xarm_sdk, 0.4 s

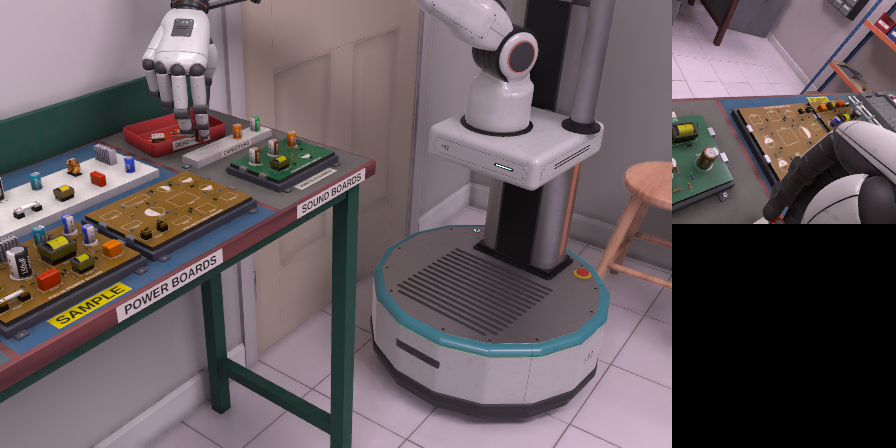R 815 -147 890, 2 2 -100, 78 63 3, 6, tips 22 53 177, 34 81 178, 9 80 178, -15 60 82, -31 58 75. Camera 1552 881 1377, -64 -60 -48, -69 72 1
arm.set_servo_cartesian([815.4, -147.3, 890.0, 178.5, -0.3, 128.9])
arm.set_gripper_position(39)
arm.move_thumb(21.6, 53.0, 176.5)
arm.move_index(33.9, 81.2, 178.1)
arm.move_middle(8.9, 80.0, 178.1)
arm.move_ring(-14.5, 59.9, 82.2)
arm.move_little(-31.1, 58.1, 74.7)

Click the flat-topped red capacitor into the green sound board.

arm.set_servo_cartesian([795.6, -123.6, 908.2, 178.5, -0.5, 114.9])
arm.set_gripper_position(0)
arm.move_thumb(21.5, 58.6, 174.7)
arm.move_index(33.0, 78.8, 177.5)
arm.move_middle(8.7, 77.1, 176.4)
arm.move_ring(-14.8, 60.0, 82.1)
arm.move_little(-30.7, 58.1, 74.9)
